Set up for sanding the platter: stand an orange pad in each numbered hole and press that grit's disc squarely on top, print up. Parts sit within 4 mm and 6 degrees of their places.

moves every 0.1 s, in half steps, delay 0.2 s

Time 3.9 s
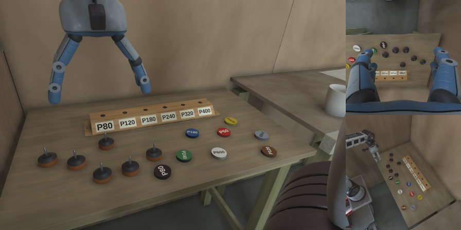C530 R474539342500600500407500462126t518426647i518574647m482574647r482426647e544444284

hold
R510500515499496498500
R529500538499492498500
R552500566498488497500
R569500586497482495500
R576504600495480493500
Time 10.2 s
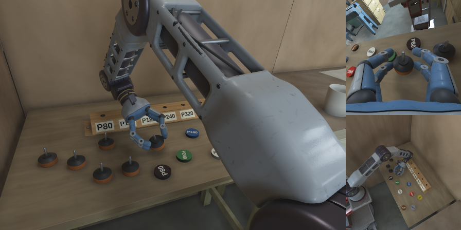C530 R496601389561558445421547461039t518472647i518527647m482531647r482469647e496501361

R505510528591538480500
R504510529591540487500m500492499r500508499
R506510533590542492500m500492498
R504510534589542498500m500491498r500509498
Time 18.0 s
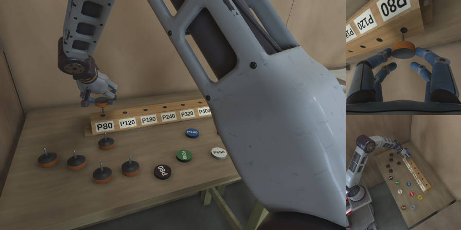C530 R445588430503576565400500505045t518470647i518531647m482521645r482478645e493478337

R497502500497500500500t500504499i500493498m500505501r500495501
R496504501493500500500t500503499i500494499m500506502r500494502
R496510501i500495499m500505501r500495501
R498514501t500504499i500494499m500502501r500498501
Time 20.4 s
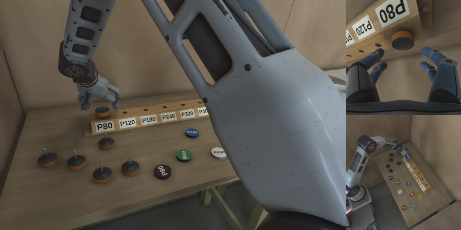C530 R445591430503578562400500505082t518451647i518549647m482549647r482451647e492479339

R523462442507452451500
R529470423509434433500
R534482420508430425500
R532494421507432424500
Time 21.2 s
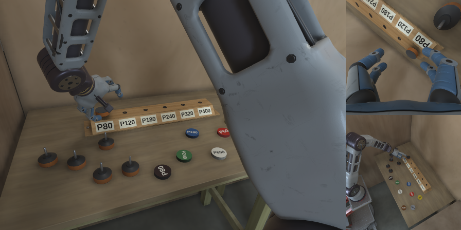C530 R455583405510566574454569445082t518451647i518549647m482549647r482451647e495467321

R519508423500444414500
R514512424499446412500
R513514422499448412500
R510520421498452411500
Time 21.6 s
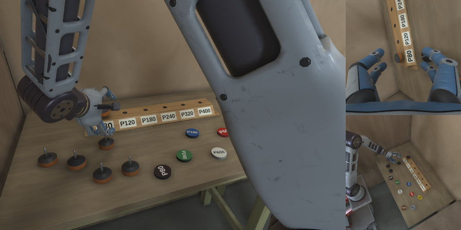C530 R459584387516556581533574442082t518451647i518549647m482549647r482451647e491466314

R508524421496454412500
R507530424495458413500
R504536426494462416500
R502542437495470427500
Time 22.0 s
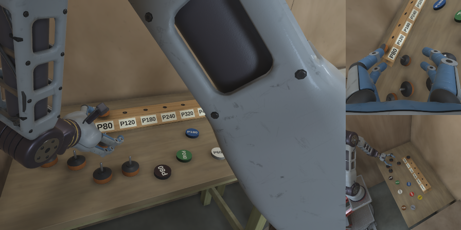C530 R461588373520548586581542458082t518451647i518549647m482549647r482451647e482470306

R502540452495478445500
R502530472496486463500
R500518486499494481500
R498508494500498493500
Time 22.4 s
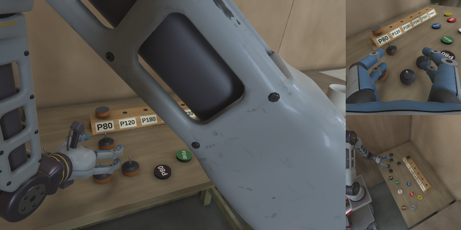C530 R461596363524541588596503473082t518451647i518549647m482549647r482451647e471478301

hold
hold
hold
R502524496t500503500i500499500m500498500r500502500
R503546490t500507500i500495500m500494500r500506500
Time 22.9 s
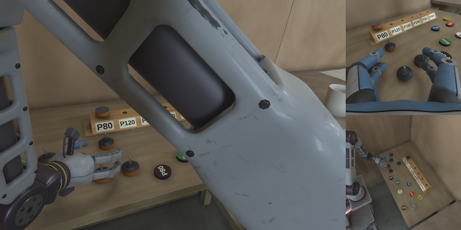C530 R461597362524540588597500474082t518451647i518549647m482549647r482451647e470479300

R500558490t500510500i500492500m500491500r500509500
R501552494t500510500i500489500m500489500r500511500
R499538498t500508500i500489500m500489500r500511500
R500520500t500509500i500488500m500488500r500512500
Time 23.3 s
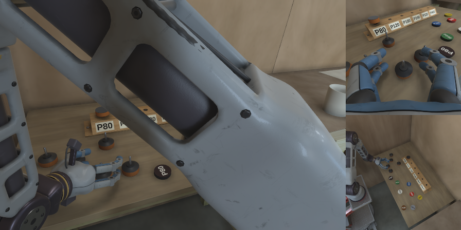C530 R462605360524540588596500474068t518459647i518543647m482543647r482458647e463488301

R500508500t500505500i500490500m500495500r500505500
Rt500505500i500495500m500495500r500505500
Rt500502499i500498499
Rt500505498i500494498m500492498r500508498
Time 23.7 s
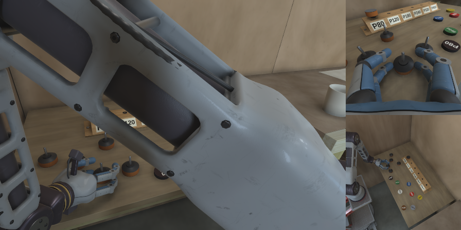C530 R462610360524540588597500474046t518468647i518531647m482532647r482468647e461490301

Rt500508498i500489497m500487497r500513497
R500496500t500508498i500488497m500485496r500515496
R500478500
R503456500501502504500t500495502i500507502m500497500r500503500
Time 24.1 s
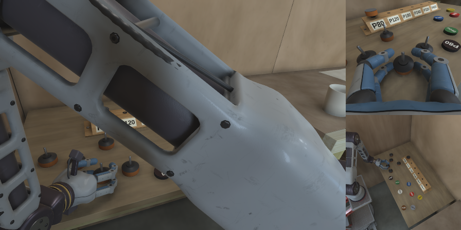C530 R462609360524540588597500474028t518477645i518521644m482530646r482470646e462490301

R510426507501510519500
R519406516502522538500
R529408526505538558500m500495500r500505500
R536426533508548573500
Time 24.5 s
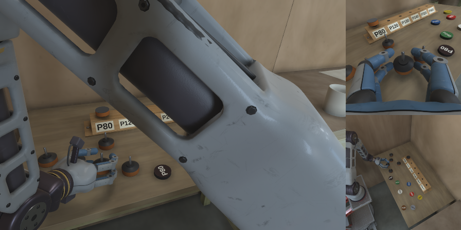C530 R464596362525543587594512467038t518472647i518526646m482531647r482469647e472477301

R540450535511556581500m500494500r500506500
R539468534514560581500m500493499r500506499
R534486534515564580500r500507499
R533494533516566577500m500492498r500507498
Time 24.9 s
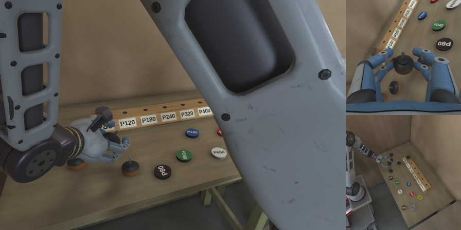C530 R471585368530553579556558440040t518472647i518527646m482531648r482469648e488465304

R530500532516568574500r500508498
R528506532518570573500m500491498
R523508533518572570500r500509498
R522508534519574568500m500490498
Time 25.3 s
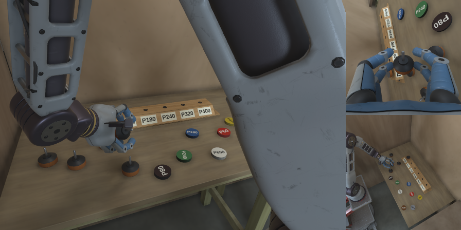C530 R478585375536562570487577438040t518472647i518528646m482531647r482470647e495462309

R520508535522576565500r500510498
R518508536522580563500
R514510537523582560500m500489497
R513512540523582557500m500488497r500511497
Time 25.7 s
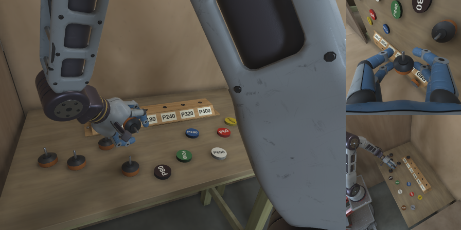C530 R482587382540570559428564473040t518472647i518528646m482531647r482470647e498462315

R513518542525584553500
R512524545526586550500m500488497r500512497
R512538548525588546500m500487497
R512550548527586542500
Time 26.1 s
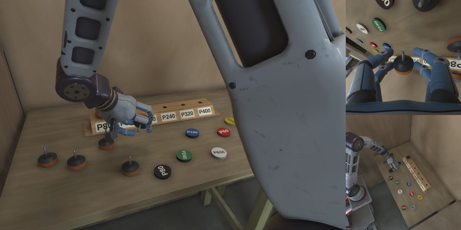C530 R485591390543577547411531533040t518472647i518528646m482530647r482470647e499465323

R511572544523572533500r500513497
R510582532517554524500m500486496
R506570518509530513500r500514497
R502542506m500485496
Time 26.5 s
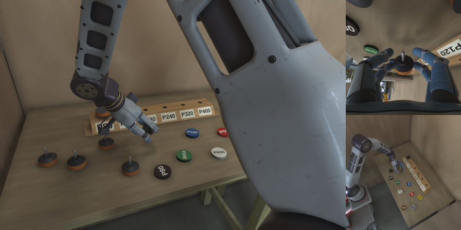C530 R487604398546582536436503577040t518472647i518528646m482530647r482470647e496475336

R500520500r500515497
R500508500
Rm500485496r500516496
Rm500484496
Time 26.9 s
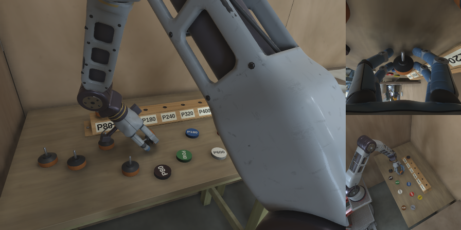C530 R487610399546582535439500580040t518472647i518527646m482530647r482470647e494479339

hold
Rr500517496
Rt500498500i500503501m500486496r500515496
R500502500t500494500i500508501m500489497r500511497
Rt500489499i500513500m500494497r500507497
R500504500t500489500i500518500m500499498r500501498
Ri500518500m500501499r500499499
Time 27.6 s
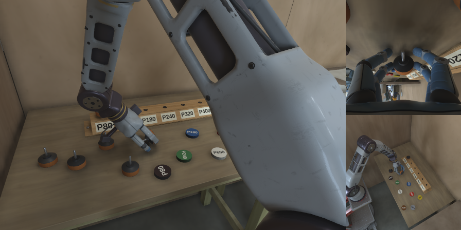C530 R487610399546582535439500579049t518466647i518531646m482530646r482470646e494478339

Ri500515500m500502500r500498500
Rt500499500i500512500m500503500r500497500
R500502500m500505501r500495500
R501500502498500501500i500504500m500507501r500493501
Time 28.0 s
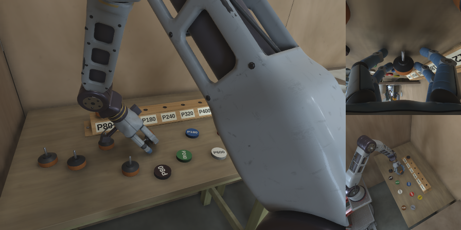C530 R487610399545582535439500579072t518459647i518548646m482533645r482467646e494478339

R505500504493500510500i500501500m500506501r500493501
R509498506483500522500i500498500m500504500
R514498510475500530500i500494500
R515498511471500538500i500492500
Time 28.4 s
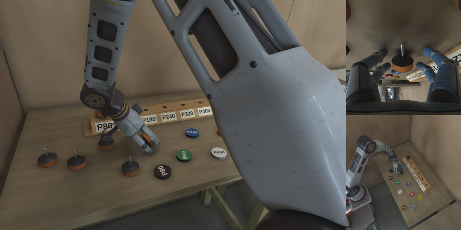C530 R488610399539587530439500579075t518459647i518549646m482539646r482460646e497476340

R516498513469500542500m500501500
R515498511470500541500
R513500511469500539500
R513500511471500538500
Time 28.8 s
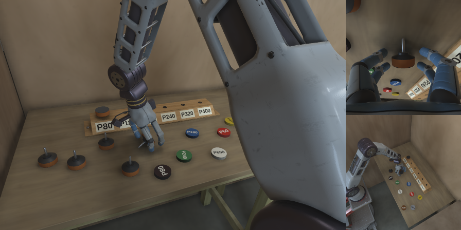C530 R490610401515598511439500579067t518459647i518542646m482541646r482459647e510473344

R511502512471500538500
R510502510471500538500
R507502507476500535500
R506502505481500528500
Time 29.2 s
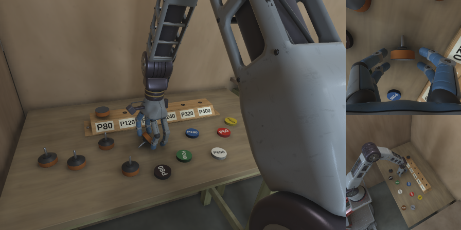C530 R492611403486598489440501580067t518459647i518542646m482541646r482459647e520475351

R504500502487498516500
R502502503494498509500
R500500500498500504500
hold
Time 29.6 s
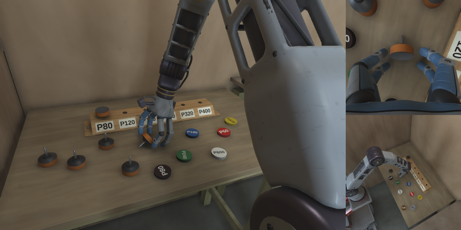C530 R493611403476595482439500579067t518459647i518542646m482541646r482459647e525478356

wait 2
R504500499500502500500t500503500i500496500m500496500r500504500
R509498499500504500500t500507500i500493500m500493500r500507500
Rt500510500i500490500m500490500r500510500
R503500500t500510500i500489500m500494500r500506500
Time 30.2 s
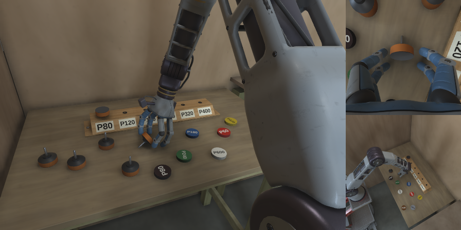C530 R493611403475595482440500580064t518460647i518540646m482539646r482461647e526477356

R500502500t500505499i500493499m500493499r500507499
Rt500501500i500500501m500499500r500501500
Ri500501500m500497500r500503500
R500496500t500506499i500492499m500494499r500507499
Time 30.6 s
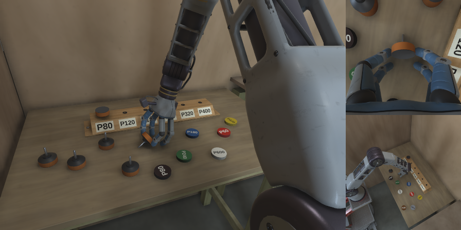C530 R494611403475595482441500581047t518469646i518532646m482530646r482470646e526477356

R500480500t500513497i500481496m500483496r500517496
R498458504503500498500t500520494i500472491m500475492r500525491
R486430518515494494500t500517495i500475492m500483494r500517494
R472414532529484489500t500516496i500478494m500494499r500506499
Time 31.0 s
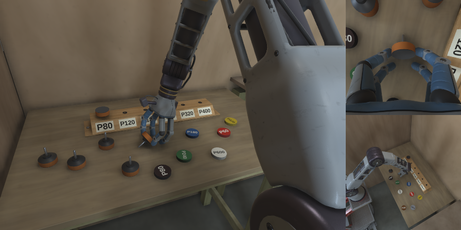C530 R494608403475595482441500581044t518470646i518531646m482520644r482481644e526475354

R456424546540476484500t500512498i500484497m500506504r500494504
R451450555545474478500t500509499i500488498m500511505r500489505
R446474558547472474500t500507499i500490499m500511504r500489504
R447486557546472472500t500506498i500491498m500509502r500491502
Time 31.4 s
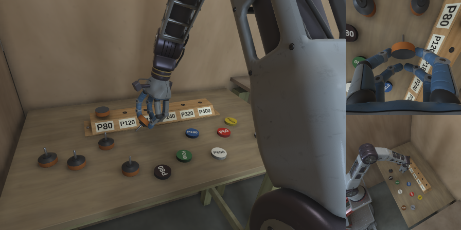C530 R488593411484599500431489572044t518471647i518531647m482512642r482489642e522468343

R448494554544474472500t500505499i500493499m500507501r500493501
R451494552541476471500t500504499i500494499m500505501r500495501
R452496549538478471500m500504501r500496501
R455498547537480469500t500504499i500495499m500503501r500497501
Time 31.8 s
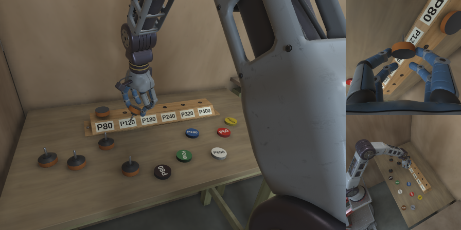C530 R478590423500596529416484553045t518470647i518532647m482522645r482478645e512469341

R455498547536480467500
R455498544534482466500m500501500
R464498535526486471500t500505499i500493499m500499500r500501500
R476500522517492483500m500498499
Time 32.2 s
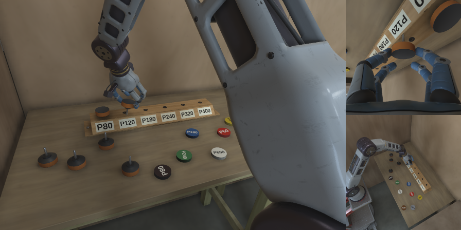C530 R468589433514584553407492536046t518470647i518532647m482526646r482475646e501475342

R491500511509496491500i500492498r500502499
hold
Ri500493499
R500502500502500499500
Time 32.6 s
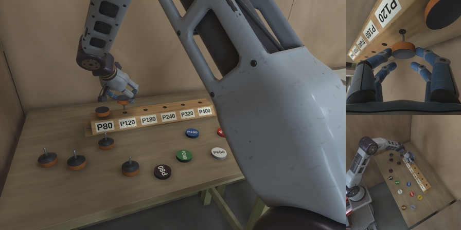C530 R464588438519576562405500530045t518470647i518532647m482524646r482476646e497479342

Ri500493499
Ri500492499
hold
hold
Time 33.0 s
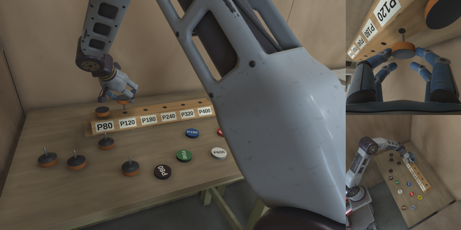C530 R464589438520575563405500530046t518470647i518532647m482524645r482477645e497479342

R503502498496500501500
R505504497494500502500
R504508499494500502500
R503512500
R501514502
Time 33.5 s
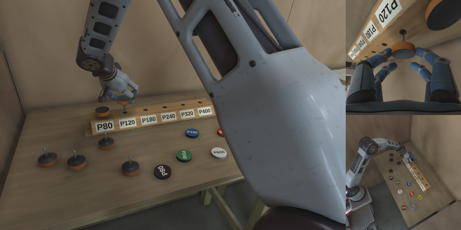C530 R465589437519577561405500530045t518470647i518532647m482524645r482477645e498479343

R500512500
R498510501
R499508498
hold
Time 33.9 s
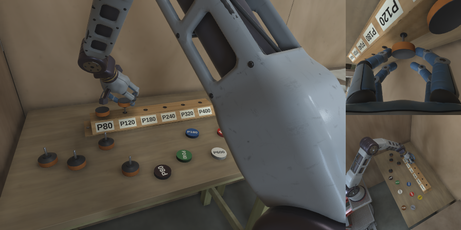C530 R465592437519578560405500531046t518470647i518532647m482524645r482477645e497480344

R500502500
hold
hold
hold
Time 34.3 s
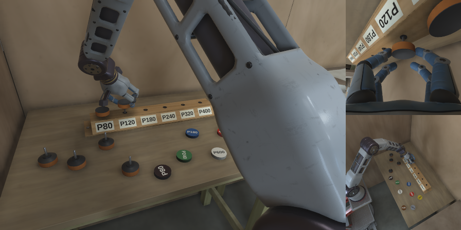C530 R465593437519578560405500530046t518470647i518532647m482524645r482477645e497480344

R500508500
R500516500
R500522500
R500522500
R500518500
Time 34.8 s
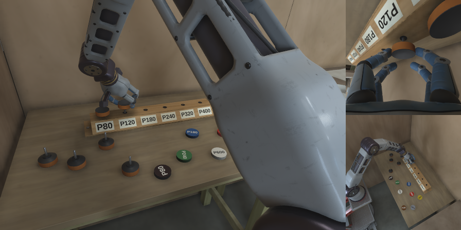C530 R465595437519578560405500530046t518470647i518532647m482524645r482477645e496482345

R500512500
R500506500
hold
hold
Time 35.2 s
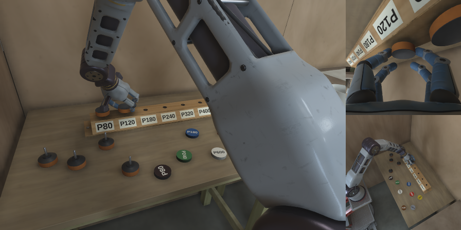C530 R465598437519578560405500530046t518470647i518532647m482524645r482477645e495483346

R500502500t500504499i500495499m500501500r500499500
R500504500t500501500i500498500m500501500
Rt500499500i500501500
R500502500
Rt500499500i500501500m500501500r500499500
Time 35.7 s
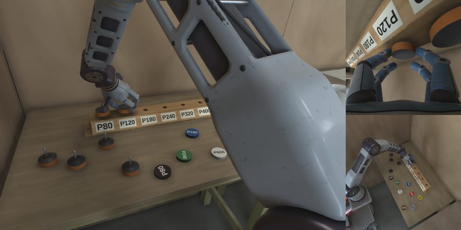C530 R465598437519578560405500530047t518469647i518532647m482525645r482476645e495483346

R500498500t500499500i500501500m500502500r500498500
R500496500t500497500i500503500m500504500r500497500
R500492500t500494500i500506500m500509501r500491501
R500482500t500491500i500509500m500513501r500487501
R503468493500496493500t500490500i500510500m500514501r500485501
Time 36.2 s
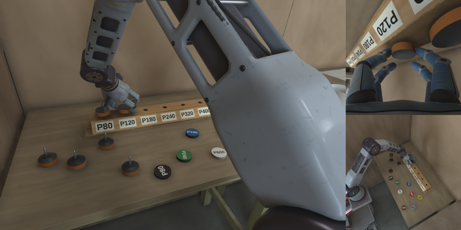C530 R465598437519578560405500530052t518467647i518535647m482527646r482474645e495483346

R510460466496476471500t500489499i500511499m500514500r500485500
R520462434491452445500t500491500i500509500m500511500r500488500
R525470418485440430500t500495500
R526482415481440425500i500502500m500504500
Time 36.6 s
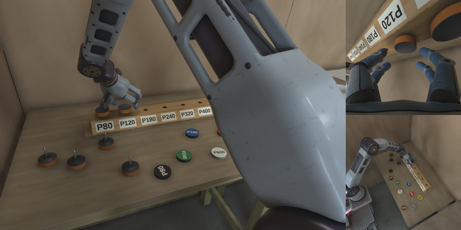C530 R466592433523576561403513520076t518454647i518546647m482543647r482457647e497477340

R524492417480442423500
R525498418477444423500i500499500
R524500419474446423500
R522502421470448423500
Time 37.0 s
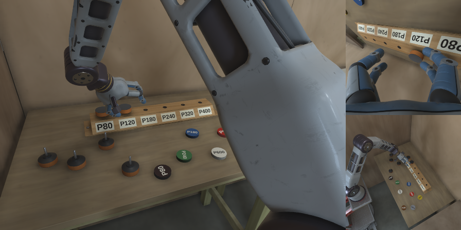C530 R472588416534569564424560476082t518451647i518550647m482548647r482452647e495472331

R518504421467450423500
R514504424466452424500
R512506423464454422500
R511508426463458423500
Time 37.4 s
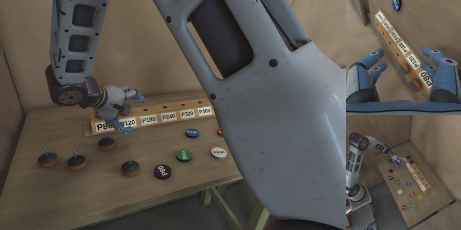C530 R476588400545561565479578442082t518451647i518549647m482549647r482452647e490472324

R507514427460460423500
R505516428457462425500
R503522429455466426500
R502526434459470431500
